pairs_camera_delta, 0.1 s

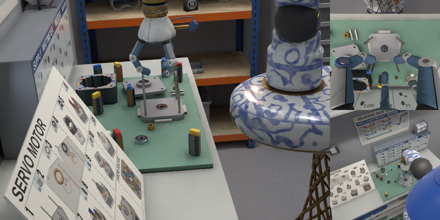R -14 -94 1260, 5 90 43, -44 41 -80, 44, tips 0 -31 135, 26 15 135, -26 15 136. Base. Camera 583, -5 -90 -43

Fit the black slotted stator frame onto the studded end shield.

position x=+0 y=+0 z=+0 grip=+74 thumb thumb_x=+0 thumb_y=-41 thumb_z=+13 index index_x=+40 index_y=+23 index_z=+12 middle middle_x=-39 middle_y=+23 middle_z=+12
